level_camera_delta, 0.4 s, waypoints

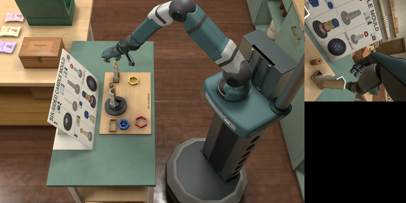R -185 1247 1129, -1 91 42, -100 0 -1, 26, tips 15 27 125, 24 67 126, 7 67 126. Base. Camera 1418, 1 82 57, 100 -2 0

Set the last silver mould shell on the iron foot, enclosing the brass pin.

R500517500500500500496t500504499i499498499m500498499 B500500500
